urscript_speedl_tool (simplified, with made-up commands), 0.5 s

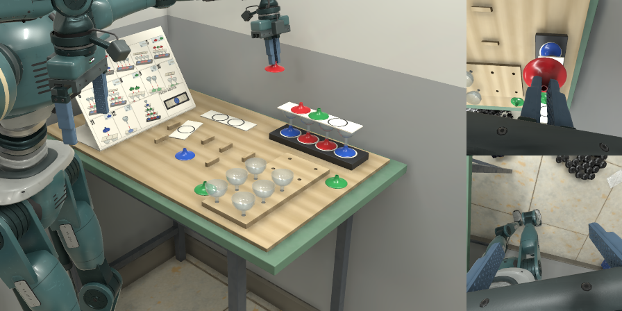R -249 393 854, 0 100 1, -23 1 -97, 110. L 114 548 1608, 13 98 -16, 80 0 60, 9. Base. Camera 807, -1 48 88, 100 1 0

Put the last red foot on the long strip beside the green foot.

right: speedl(in_tool([0.000, 0.000, 0.000, 0.00, 0.00, 0.00]), a=5)
right: rq_move(0)
left: speedl(in_tool([0.000, 0.000, 0.000, 0.00, 0.00, 0.00]), a=5)
left: rq_move(241)
set_base([0.108, -0.047, -0.171])
